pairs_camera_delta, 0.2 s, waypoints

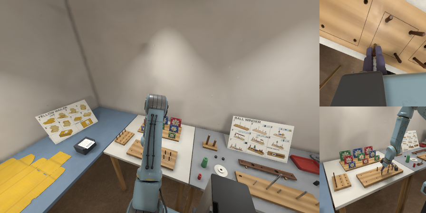R -97 356 860, -9 65 75, 96 -13 23, 6. Base. Camera 816, 0 -87 -50

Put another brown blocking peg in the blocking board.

position x=+0 y=+5 z=+3 grip=-6 | base forward=+0 left=+0 turn_left=+0.0
